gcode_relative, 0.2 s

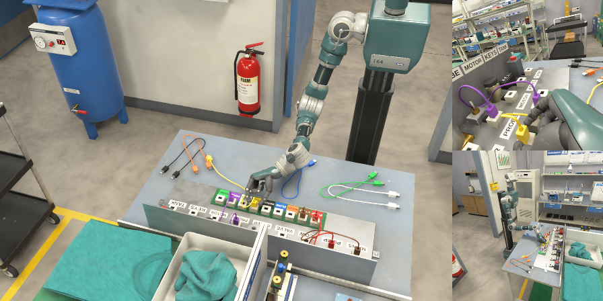R 632 -339 851, 77 -5 -64, 2 -99 10, 14, tips 17 27 124, 15 68 125, 6 44 65, -10 42 57, -22 41 52. Base. Camera 1566 -58 2003, -68 -27 -68, -33 94 -5

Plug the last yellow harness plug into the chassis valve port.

G91 G1 X0.0 Y0.0 Z0.0 A0.0 B0.0 C0.0 S15.4
M100 (index) 0.1 -1.1 0.2
M100 (middle) 0.0 0.5 1.5
M100 (ring) 0.1 0.6 1.9
M100 (little) -0.9 -1.2 2.6
